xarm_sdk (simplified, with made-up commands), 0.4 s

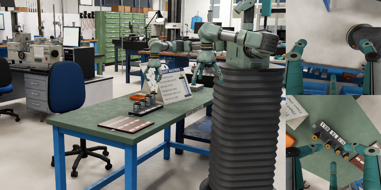R 588 -164 201, 0 0 -100, 48 88 0, 60, tips 0 -38 139, 33 19 139, -33 19 139. L 424 420 303, 0 0 -100, 0 -100 0, 142, tips 0 82 147, 71 -41 147, -71 -41 147. Base. Camera 947 2000 582, -13 -97 -22, -99 13 1
right.set_servo_cartesian([587.6, -164.2, 200.7, -179.9, 0.2, 151.4])
right.set_gripper_position(357)
right.move_thumb(0.0, -37.8, 139.0)
right.move_index(32.7, 18.6, 139.2)
right.move_middle(-32.8, 19.2, 139.3)
left.set_servo_cartesian([424.4, 419.9, 302.7, 180.0, 0.1, 0.0])
left.set_gripper_position(850)
left.move_thumb(0.0, 82.0, 146.6)
left.move_index(71.1, -41.0, 146.5)
left.move_middle(-71.1, -41.1, 146.5)
base.move(0.0, 0.0, 0.0)

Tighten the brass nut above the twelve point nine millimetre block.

right.set_servo_cartesian([587.8, -157.0, 205.4, -179.8, 0.2, 154.4])
right.set_gripper_position(358)
right.move_thumb(0.0, -37.5, 140.0)
right.move_index(32.9, 18.8, 139.3)
right.move_middle(-33.1, 19.3, 139.4)
left.set_servo_cartesian([424.5, 419.9, 302.7, 180.1, 0.1, 0.0])
base.move(0.0, -0.1, 0.0)
